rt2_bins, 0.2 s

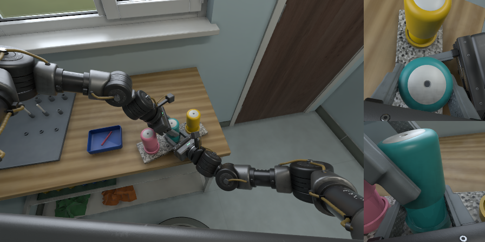R 513 70 48, 68 70 -22, 71 -70 0, 50. L 514 66 97, 20 -48 -86, -92 -38 0, 57. Base. Camera 123 5 691, 58 4 -81, 6 -100 0

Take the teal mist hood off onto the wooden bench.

0 128 128 126 128 128 128 162 128 128 135 128 128 128 145 128 128 128
